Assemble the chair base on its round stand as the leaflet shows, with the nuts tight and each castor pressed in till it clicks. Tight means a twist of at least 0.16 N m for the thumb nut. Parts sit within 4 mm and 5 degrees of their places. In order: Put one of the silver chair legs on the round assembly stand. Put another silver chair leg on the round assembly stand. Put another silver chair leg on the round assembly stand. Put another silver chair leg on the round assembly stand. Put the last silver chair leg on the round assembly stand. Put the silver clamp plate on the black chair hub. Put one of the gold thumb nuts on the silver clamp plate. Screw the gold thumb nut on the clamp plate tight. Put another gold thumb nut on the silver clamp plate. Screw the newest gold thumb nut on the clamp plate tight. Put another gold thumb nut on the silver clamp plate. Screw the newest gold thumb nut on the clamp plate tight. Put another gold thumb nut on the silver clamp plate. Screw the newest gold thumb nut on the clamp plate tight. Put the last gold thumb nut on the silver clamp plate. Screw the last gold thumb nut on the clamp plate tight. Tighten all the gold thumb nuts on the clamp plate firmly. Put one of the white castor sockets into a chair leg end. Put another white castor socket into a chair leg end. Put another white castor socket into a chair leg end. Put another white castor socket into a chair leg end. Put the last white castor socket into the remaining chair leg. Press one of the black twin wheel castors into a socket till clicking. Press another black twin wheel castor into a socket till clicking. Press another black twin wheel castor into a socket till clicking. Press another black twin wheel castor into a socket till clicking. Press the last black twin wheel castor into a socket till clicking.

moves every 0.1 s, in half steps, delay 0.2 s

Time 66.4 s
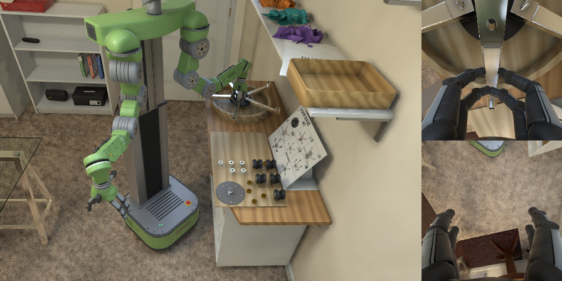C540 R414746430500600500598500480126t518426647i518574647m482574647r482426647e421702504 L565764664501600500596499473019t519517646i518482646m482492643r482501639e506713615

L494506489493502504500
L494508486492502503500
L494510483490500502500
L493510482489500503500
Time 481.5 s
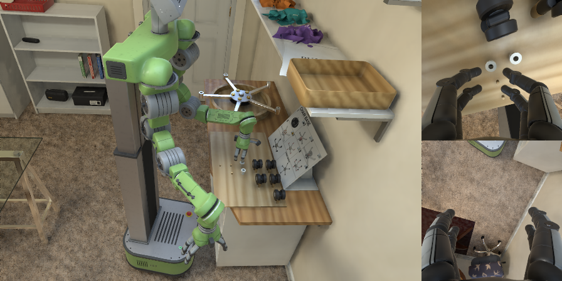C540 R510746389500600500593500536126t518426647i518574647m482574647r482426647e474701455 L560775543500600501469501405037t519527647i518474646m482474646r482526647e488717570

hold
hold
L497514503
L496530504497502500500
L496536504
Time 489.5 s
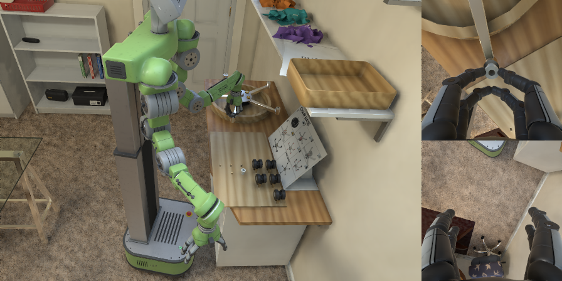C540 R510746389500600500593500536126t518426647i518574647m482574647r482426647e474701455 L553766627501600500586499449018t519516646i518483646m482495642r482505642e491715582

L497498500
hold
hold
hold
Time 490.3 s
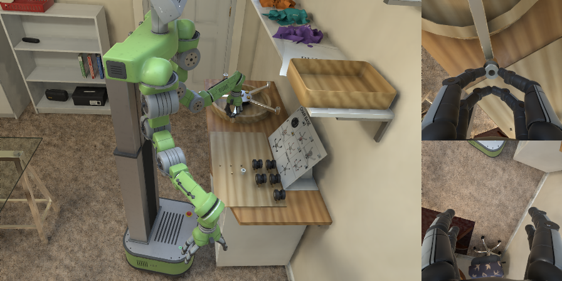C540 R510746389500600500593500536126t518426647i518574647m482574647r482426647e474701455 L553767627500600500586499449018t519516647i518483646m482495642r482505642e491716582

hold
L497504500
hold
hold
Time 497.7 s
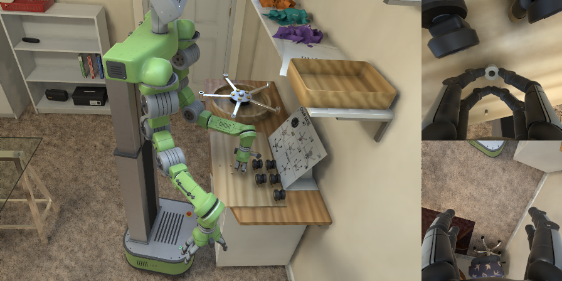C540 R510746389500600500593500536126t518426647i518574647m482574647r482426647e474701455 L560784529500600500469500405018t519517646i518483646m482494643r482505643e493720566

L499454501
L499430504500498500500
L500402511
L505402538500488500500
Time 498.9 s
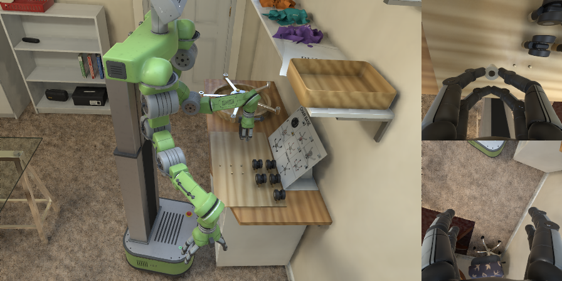C540 R510746389500600500593500536126t518426647i518574647m482574647r482426647e474701455 L564757574500600499523499403018t519517646i518483646m482494643r482505643e489712574

L486500629503456500500
L480500629503456500500
L473500628501456501500
L466500626501456501500
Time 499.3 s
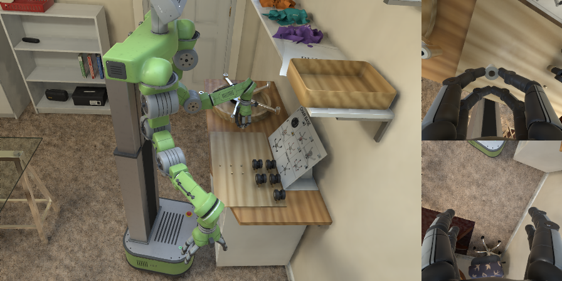C540 R510746389500600500593500536126t518426647i518574647m482574647r482426647e474701455 L562757598500600499550499413018t519517646i518483646m482494643r482505643e490711577

L462500625503456500500
L456500622503456500500
L452500621503458500500
L446498618503460503500
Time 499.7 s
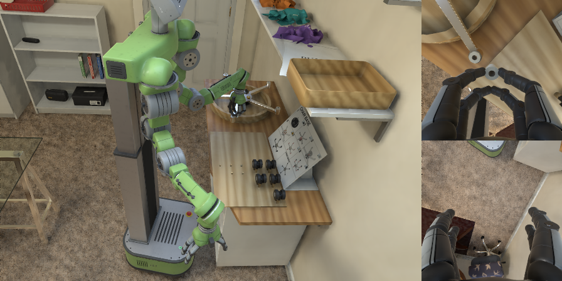C540 R510746389500600500593500536126t518426647i518574647m482574647r482426647e474701455 L554757624500600499575499434018t519517646i518483646m482494643r482505643e492711583

L441500615503460503500
L435500612503462500500
L429500610503462500500
L423498604501462501500
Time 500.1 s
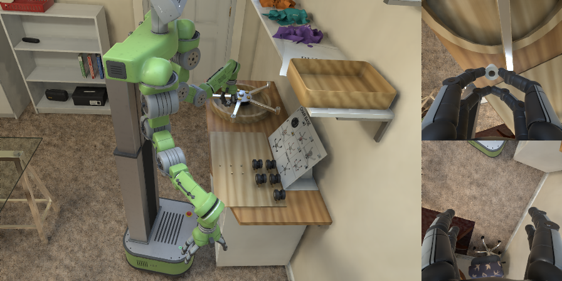C540 R510746389500600500593500536126t518426647i518574647m482574647r482426647e474701455 L542757649500600499591500459018t519517646i518483646m482494643r482505643e494710591

L416498600501464501500
L412500596503466500500
L411498592503468500500
L412500584501468501500
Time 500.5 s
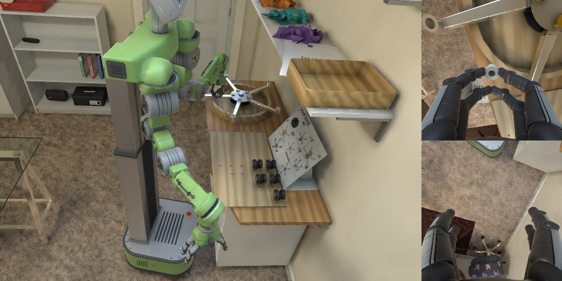C540 R510746389500600500593500536126t518426647i518574647m482574647r482426647e474701455 L525757671500600499599500485018t519517646i518483646m482494643r482505643e493708603

L416504580501470501500
L430512566501476501500
L451522544503484500500
L471522524503490500500
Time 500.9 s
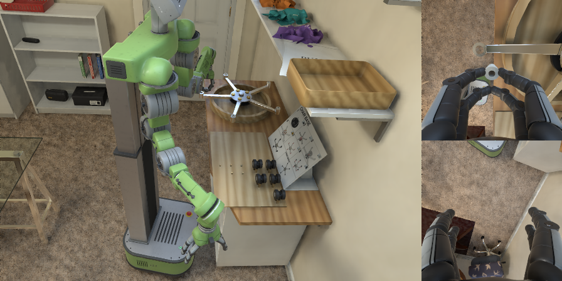C540 R509746389500600500593500536126t518426647i518574647m482574647r482426647e474701455 L508758687500600499600500506018t519517646i518483646m482494643r482505643e489706614

L487510510
hold
L499500499501500501500
hold
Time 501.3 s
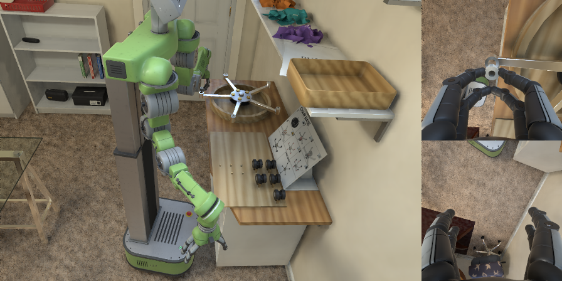C540 R510746389500600500593500536126t518426647i518574647m482574647r482426647e474701455 L504761691500600500599500510018t519517646i518483646m482494643r482505643e488707616

hold
hold
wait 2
L499498496
hold
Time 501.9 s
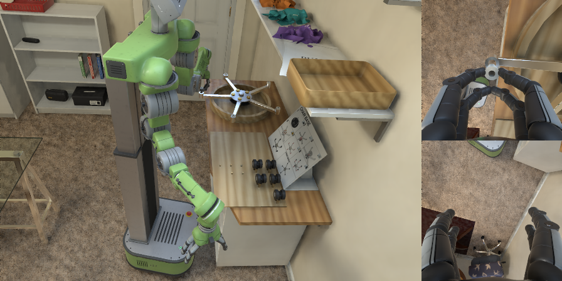C540 R510746389500600500593500536126t518426647i518574647m482574647r482426647e474701455 L504761691500600500599500510018t519517646i518483646m482494643r482505643e488707616

hold
hold
L497506503
L496510507
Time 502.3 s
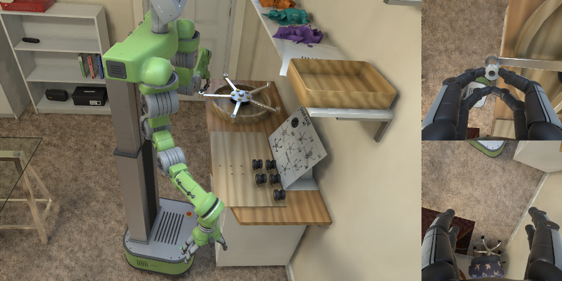C540 R510746389500600500593500536126t518426647i518574647m482574647r482426647e474701455 L505761690500600500599500510018t519517646i518483646m482494643r482505643e488707616

L497508506
hold
hold
hold
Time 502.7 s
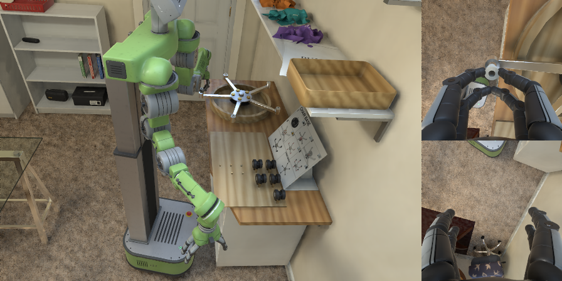C540 R510746389500600500593500536126t518426647i518574647m482574647r482426647e474701455 L504763692500600500599500510018t519517646i518483646m482494643r482505643e488707617

hold
L499502501
L499504504
L500504503501500501500
L501504499504500504500
L499506496510500498500
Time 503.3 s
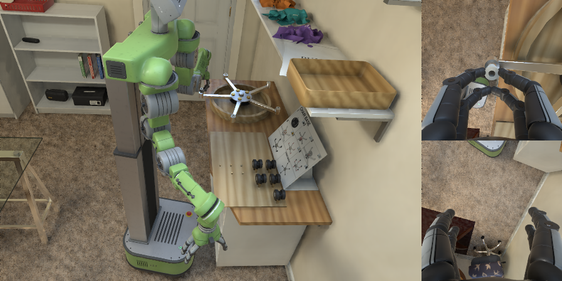C540 R510746389500600500593500536126t518426647i518574647m482574647r482426647e474701455 L504763692499600500599501510018t519517646i518483646m482494643r482505643e489707617

L497504494513500490500
L493500499503500486500
L492498503489500486500
L497500509480500495500
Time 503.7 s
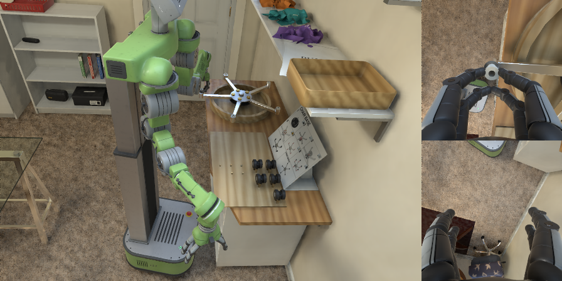C540 R510746389500600500593500536126t518426647i518574647m482574647r482426647e474701455 L504765692503600506599497510018t519517646i518483646m482494643r482505643e487710613

L502500510479502507500
L507498504489502517500
L510498498502500521500
L506502491514500517500
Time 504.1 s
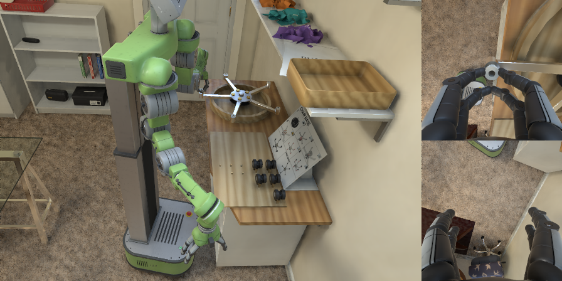C540 R509746389500600500593500536126t518426647i518574647m482574647r482426647e474701455 L504765693503600493600498510018t519517646i518483646m482494643r482505643e489704622

L500502489521500507500
L496500490515500493500
L493500496505500483500
L494502503497500489500
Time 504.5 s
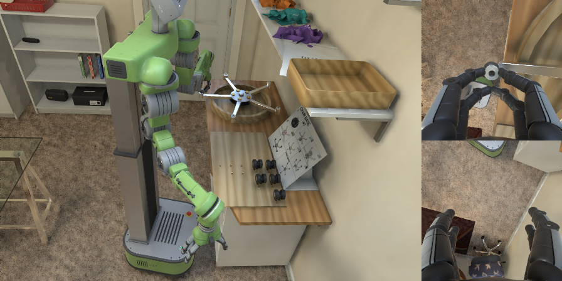C540 R510746389500600500593500536126t518426647i518574647m482574647r482426647e474701455 L505765692494600503599506510018t519517646i518483646m482494643r482505643e489709615

L497504506491502497500
hold
L500498500497500500500
hold
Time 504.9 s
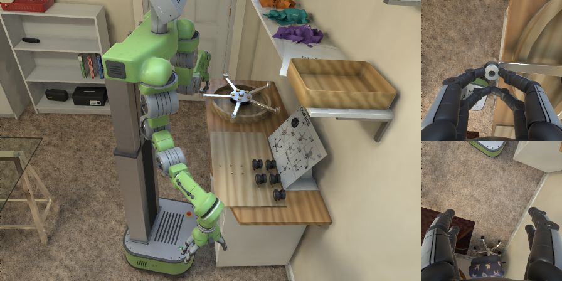C540 R509746389500600500593500536126t518426647i518574647m482574647r482426647e474701455 L504766692500600501600500510018t519517646i518483646m482494643r482505643e488708617

hold
hold
hold
L497506500
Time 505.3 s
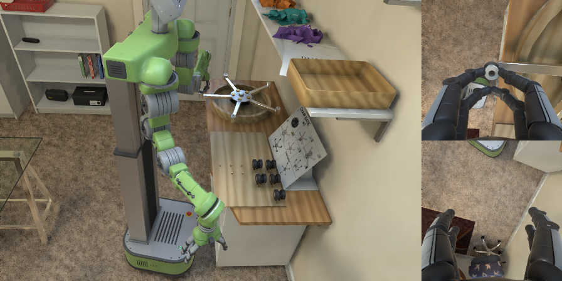C540 R510746389500600500593500536126t518426647i518574647m482574647r482426647e474701455 L505766692500600500600500510018t519517646i518483646m482494643r482505643e488708617

L497514500
L499514499
L500510500
L499506499
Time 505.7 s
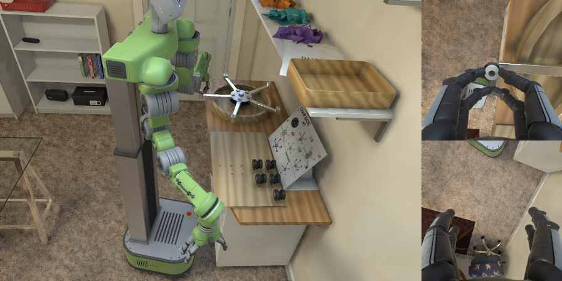C540 R510746389500600500593500536126t518426647i518574647m482574647r482426647e474701455 L504768692500600500600500510018t519517646i518483646m482494643r482505643e488708617

hold
L499504499
hold
L499500501500500500500
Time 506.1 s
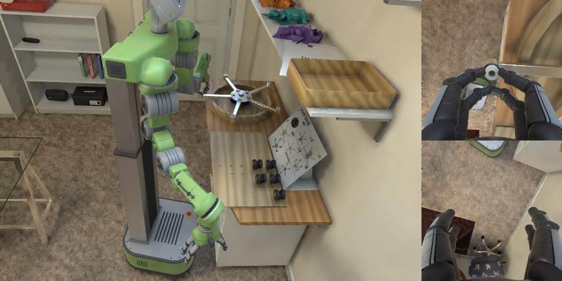C540 R509746389500600500593500536126t518426647i518574647m482574647r482426647e474701455 L504768692500600500600500510018t519517646i518483646m482494643r482505643e488709617

hold
hold
hold
hold
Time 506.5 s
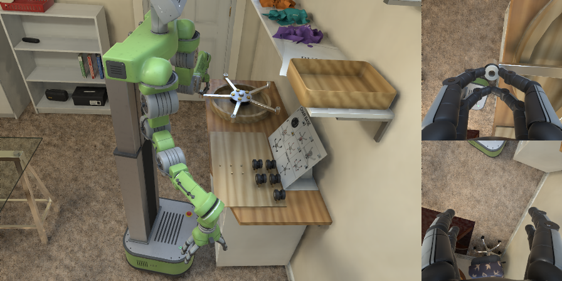C540 R509746389500600500593500536126t518426647i518574647m482574647r482426647e474701455 L504768693500600501600500510018t519517646i518483646m482494643r482505643e488708617

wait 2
Lm500517491r500484491
Li500526488m500515491r500485491
Lt500491497i500513496m500506497r500494497
L499502499t500501500i500501500m500498500r500502500
L499502499499500499500i500499500m500496500r500504500
Lt500501500i500498500m500496500r500504500
L499498499t500501500i500498500m500496500r500504500
Lt500503500i500497500m500496501r500504501
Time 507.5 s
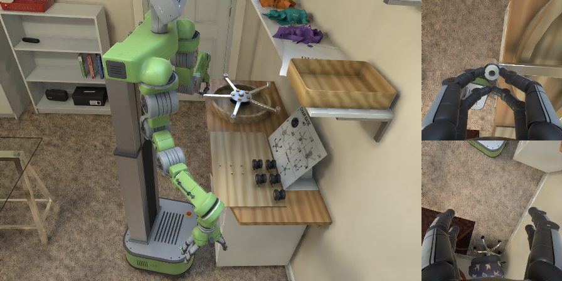C540 R510746389500600500593500536126t518426647i518574647m482574647r482426647e474701455 L504768692500600500600500510022t519519647i518481647m482491643r482507643e488708617

L499482499t500509500i500491500m500486503r500515503
L500458497t500514500i500487500m500480503r500521503
L525456480500506500500t500517500i500483500m500476503r500525503
L565472454500516500500m500482501r500519501
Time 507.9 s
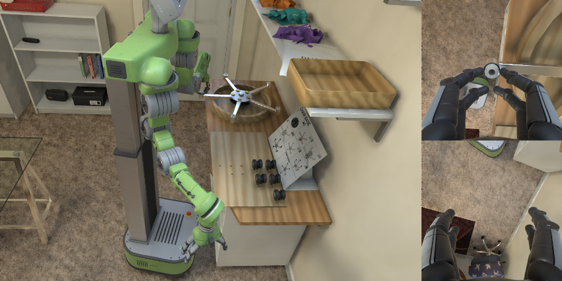C540 R510746389500600500593500536126t518426647i518574647m482574647r482426647e474701455 L504766692501600500600499510033t519525647i518475647m482483645r482516645e488707617

L588488435500522500500i500493500
L598494428500524500500t500502500m500495500r500505500
L598498425497526500500m500498500
L595500423497526500500
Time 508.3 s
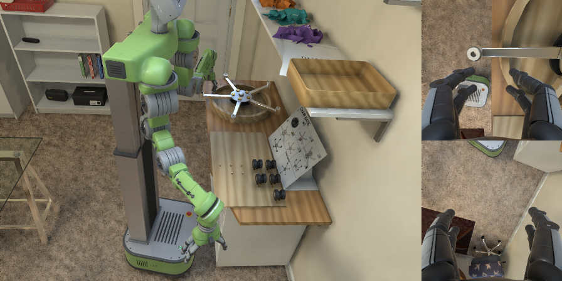C540 R509746389500600500593500536126t518426647i518574647m482574647r482426647e474701455 L519760682500600501600500498061t519539647i518462647m482462646r482538646e493709609

L590500420499526499500
L587498417499526499500
L582498413499526499500
L578498409499528499500
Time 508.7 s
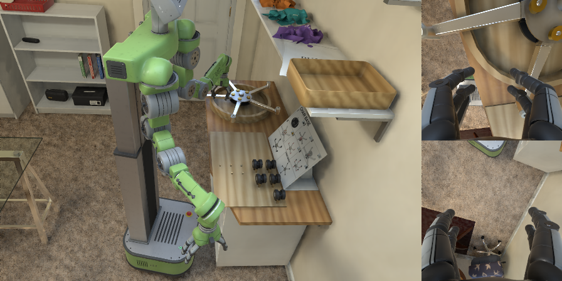C540 R510746389500600500593500536126t518426647i518574647m482574647r482426647e474701455 L540760665500600500598500478061t519539647i518462647m482461646r482539646e498710600

L575500406499528499500
L572498403499528499500
L567500400499528499500
L562498396499528499500
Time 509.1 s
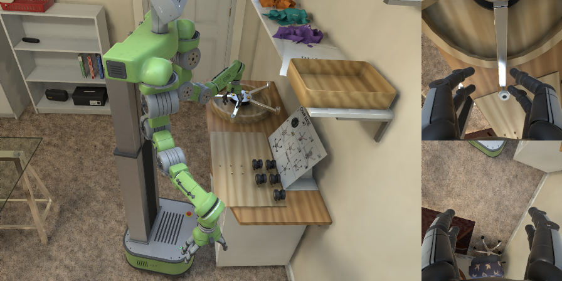C540 R510746389500600500593500536126t518426647i518574647m482574647r482426647e474701455 L558760645500600500591500458061t519539647i518462647m482461646r482539646e502711593

L558498395499528499500
L554500393499528499500
L550500389499528499500
L544498386499528499500
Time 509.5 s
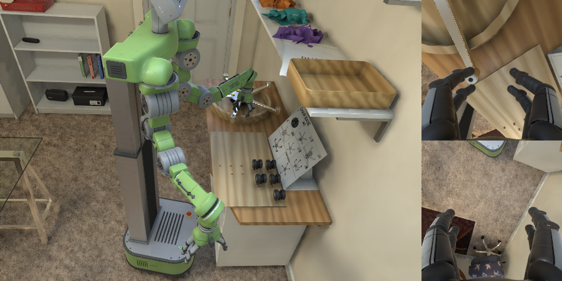C540 R510746389500600500593500536126t518426647i518574647m482574647r482426647e474701455 L573760619500600501578501437061t519539647i518462647m482461646r482539646e505711586

L540498385499528499500
L534498385499528499500
L530500384497528500500
L525500382497528500500
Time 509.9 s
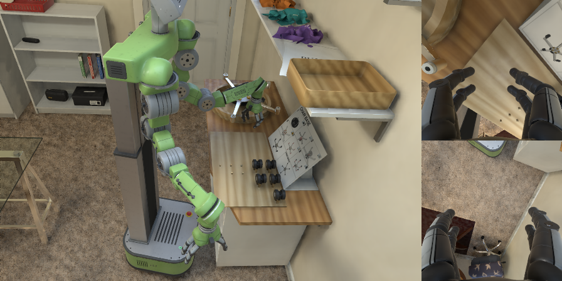C540 R510746389500600500593500536126t518426647i518574647m482574647r482426647e474701455 L582760597500600501565501424061t519539647i518462647m482461646r482539646e508711579

L521498381497526497500
L516498381497526497500
L510498381497526500500
L507498381497526500500
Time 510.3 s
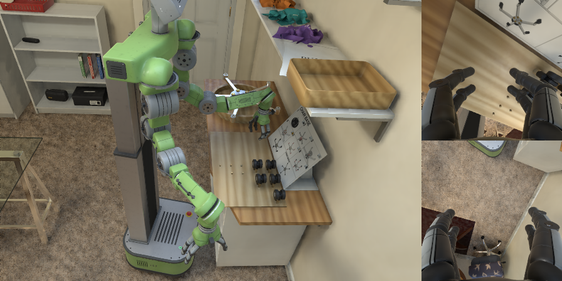C540 R510746389500600500593500536126t518426647i518574647m482574647r482426647e474701455 L587760570501600501548500412061t519539647i518462647m482461646r482539646e511711572

L503498380499526499500
L494500380499526499500
L489498380499526499500
L483498383497524500500
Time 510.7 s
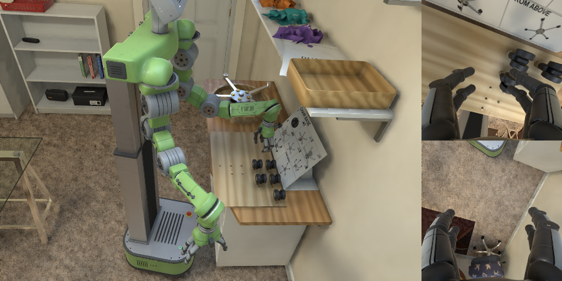C540 R510746389500600500593500536126t518426647i518574647m482574647r482426647e474701455 L588760540500600501527501404061t519539647i518462647m482461646r482539646e515709563

L482500387497522500500
L482504396499522499500
L486512417499518499500
L492522448497512500500
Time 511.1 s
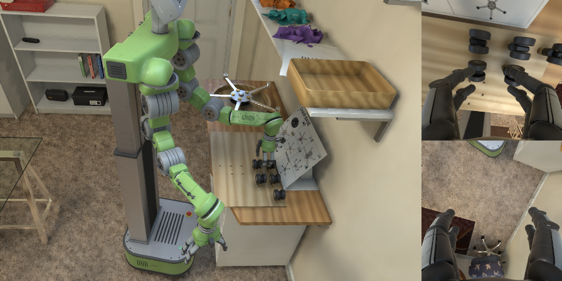C540 R510746388500600500593500536126t518426647i518574647m482574647r482426647e474701455 L585760518500600501512501401061t519539647i518462647m482461646r482539646e518707552

L495520476
L497508494
L499502501
hold
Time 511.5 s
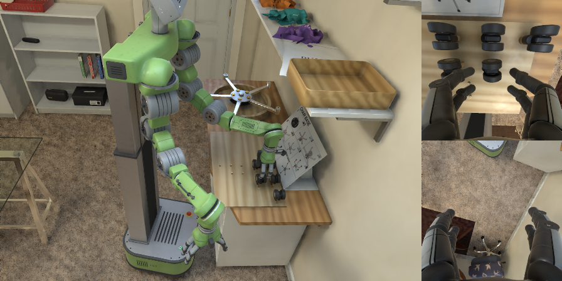C540 R510746388500600500593500536126t518426647i518574647m482574647r482426647e474701455 L584764507500600501504501400061t519539647i518462647m482461646r482539646e519707549

hold
hold
hold
hold
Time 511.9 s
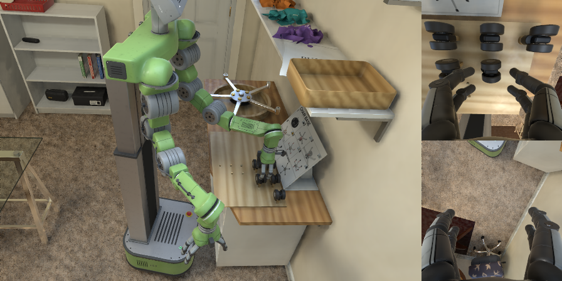C540 R509746388500600500593500536126t518426647i518574647m482574647r482426647e474701455 L584764507500600500504500400061t519539647i518462647m482461646r482539646e518707549

L499498504
L497498506
hold
hold
L500502503
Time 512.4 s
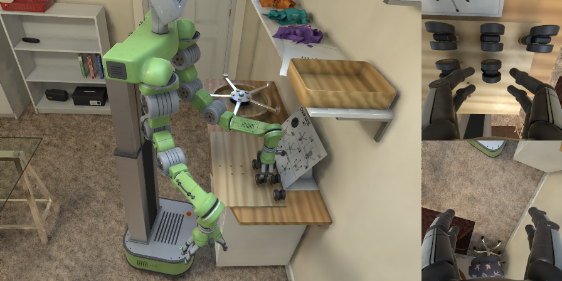C540 R510746388500600500593500536126t518426647i518574647m482574647r482426647e474701455 L584764507500600500504500400061t519539647i518462647m482461646r482539646e518707549

L500516503500496500500
L500532503500490500500
L500540503500492500500
L500540503
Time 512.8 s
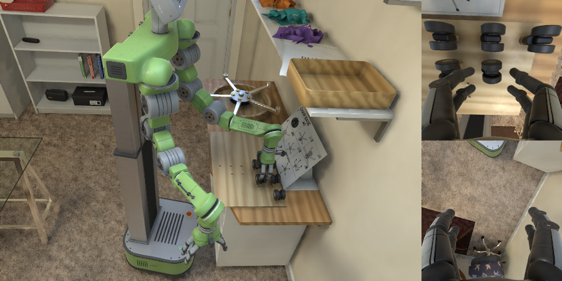C540 R510746388500600500593500536126t518426647i518574647m482574647r482426647e474701455 L584768507500600500508500400061t519539647i518462647m482461646r482539646e518708549

L500534503
L499524501
L499510501
L497504503
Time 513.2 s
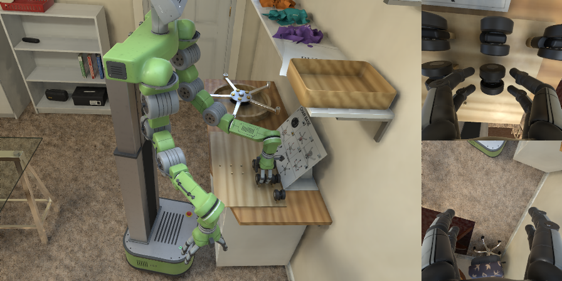C540 R510746388500600500593500536126t518426647i518574647m482574647r482426647e474701455 L584775507500600500509500400061t519539647i518462647m482461646r482539646e519710549

hold
hold
Lt500497500i500503500m500503500r500497500
Lt500491500i500508500m500508500r500492500
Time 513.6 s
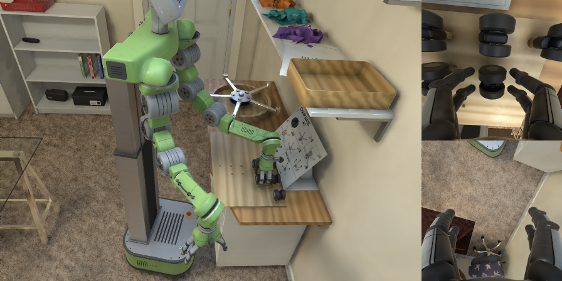C540 R510746388500600500593500536126t518426647i518574647m482574647r482426647e474701455 L584777507500600500509500400061t519539647i518462647m482461646r482539646e519710549

Lt500495500i500504500m500504500r500496500
Lt500488498i500517497m500517497r500483497
Lt500473491i500538486m500538486r500462486
Lt500460482i500554470m500553471r500447471
Lt500458479i500555465m500554467r500445466
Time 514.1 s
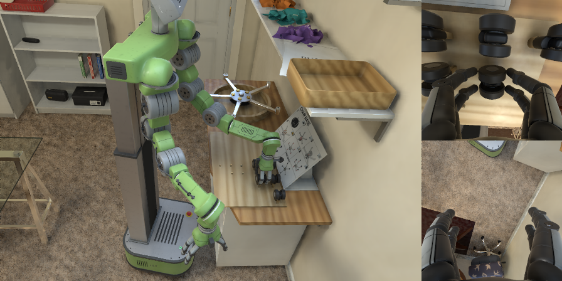C540 R510746388500600500593500536126t518426647i518574647m482574647r482426647e474701455 L584777507500600500509500400045t519531646i518469646m482470646r482531646e519710549

Lt500460480i500554467m500553469r500447468
Lt500463482i500552470m500551471r500449471
Lt500464483i500550472m500549473r500451473
L499494501t500465484i500549473m500548474r500452474
L499474501t500466485i500549474m500548475r500452475
L499450501i500548474m500547475r500453475
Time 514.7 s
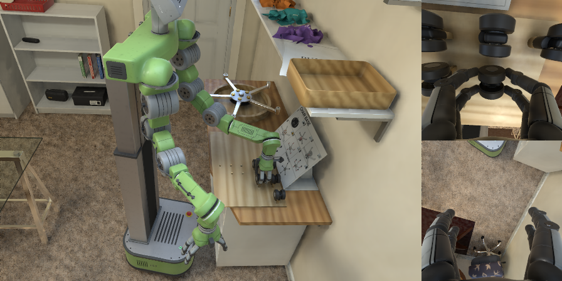C540 R510746388500600500593500536126t518426647i518574647m482574647r482426647e474701455 L584776507500600500509500400042t519529646i518471646m482471646r482529646e519710549

L497426503
L499410510500496500500
L506410537501480501500
L514422569501462501500
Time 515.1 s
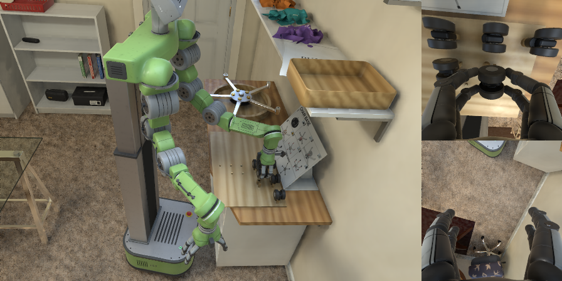C540 R510746388500600500593500536126t518426647i518574647m482574647r482426647e474701455 L584762508501600500510499400042t519529646i518471646m482471646r482529646e518707549

L520450600500446503500
L521478619500434503500
L520494626501430501500
L517496629503428500500
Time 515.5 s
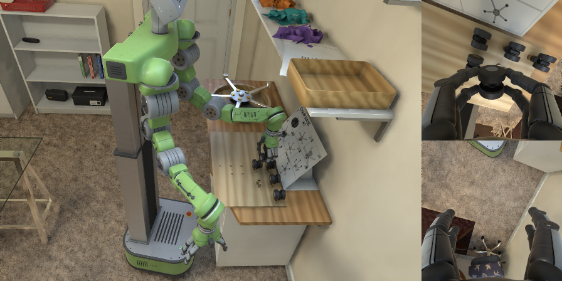C540 R510746388500600500593500536126t518426647i518574647m482574647r482426647e474701455 L588750527500600499546499411042t519529646i518471646m482471646r482529646e518705557

L510496627501426501500
L504498627501426501500
L499498627501426501500
L494496629501424501500
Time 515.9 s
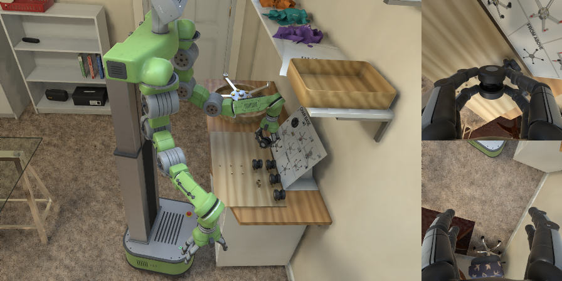C540 R510746389500600500593500536126t518426647i518574647m482574647r482426647e474701455 L591750554500600499585500448042t519529646i518471646m482471646r482529646e517707567

L490496627501422501500
L483498626503424500500
L477498626503424500500
L473496625500422500500
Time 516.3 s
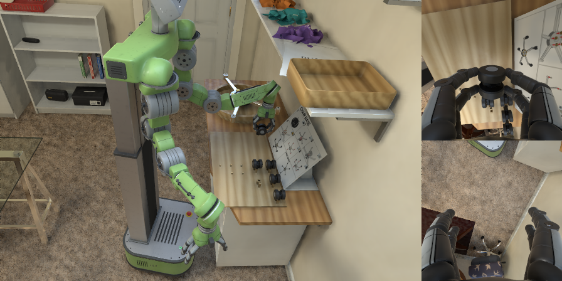C540 R510746389500600500593500536126t518426647i518574647m482574647r482426647e474701455 L589749582500600500600500503042t519529646i518471646m482471646r482529646e515709576

L467496622500422500500e492498540
L463496621501422501500
L456496619501422501500
L452496615501422501500
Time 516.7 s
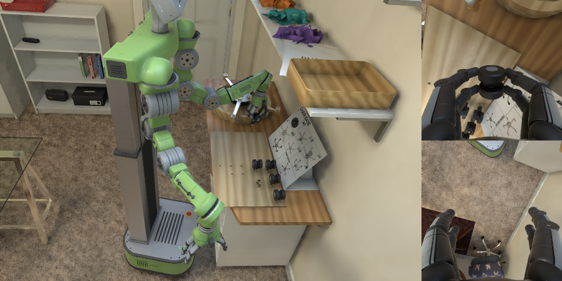C540 R510746389500600500593500536126t518426647i518574647m482574647r482426647e474701455 L582749608500600499581500558042t519529646i518471646m482471646r482529646e513710585

L448496614501424501500
L443496612501424501500
L439496608501424501500
L435494607503424500500
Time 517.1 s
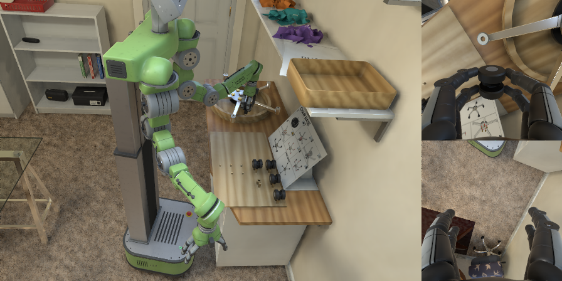C540 R510746389500600500593500536126t518426647i518574647m482574647r482426647e474701455 L571748633500600499536501593042t519529646i518471646m482471646r482529646e510710594

L429496604503424500500
L425496600500426500500
L421496596500428500500
L416496591501428501500
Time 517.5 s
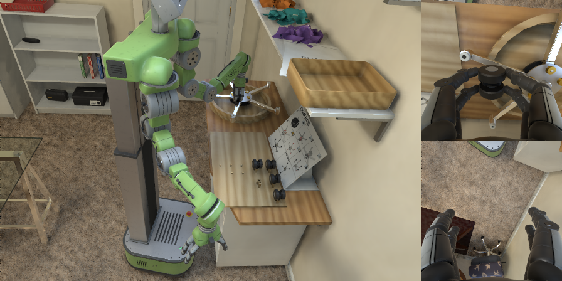C540 R510746389500600500593500536126t518426647i518574647m482574647r482426647e474701455 L556748656501600499479501598042t519529646i518471646m482471646r482529646e507711603

L413494589501430501500
L410494586501430501500
L406496582501430501500
L402496578501432501500
